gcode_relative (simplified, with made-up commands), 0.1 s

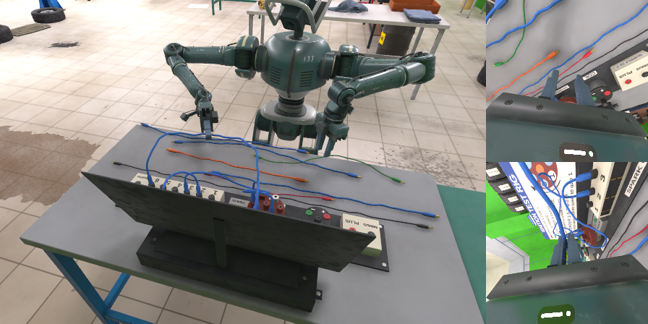R 513 -229 196, 88 43 -18, -16 -8 -98, 6. L 469 173 184, 6 -6 -100, 75 66 0, 32. Base. Camera 1279 110 779, -73 -20 -65, -27 96 1

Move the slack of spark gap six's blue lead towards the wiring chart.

T1 G91 G1 X12.2 Y-2.7 Z16.3 A-0.2 B0.1 C-1.3 S3.7
